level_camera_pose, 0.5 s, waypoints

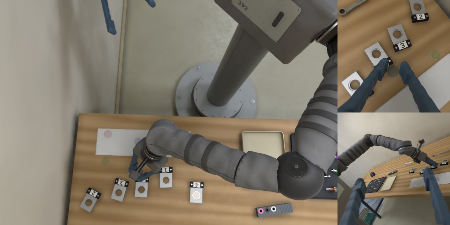R -100 711 451, 45 7 -89, -83 39 -39, 124. L -94 964 26, -35 87 -35, -70 1 71, 26. Camera 1013, 1 97 23, 100 -1 0
R475678363545507411417539461124 L476741256465587465430501571026

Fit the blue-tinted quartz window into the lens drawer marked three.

L459744240462583459427500569023
